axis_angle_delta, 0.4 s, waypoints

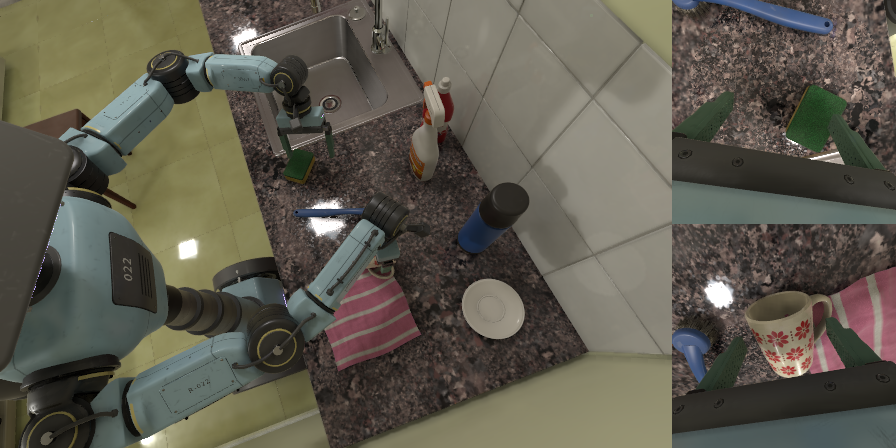R 584 -62 965, -6 -3 -100, -10 -99 4, 92. L 502 247 1011, -7 -37 -93, -90 42 -10, 110. Camera 504 -265 1744, 0 37 -93, 94 -31 -12

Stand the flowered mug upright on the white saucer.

right position: -0.1 0.0 -2.3; rotation: 0.44 -0.80 -0.41 0.1
left position: 0.0 0.0 0.0; rotation: 0.48 -0.22 -0.85 0.3
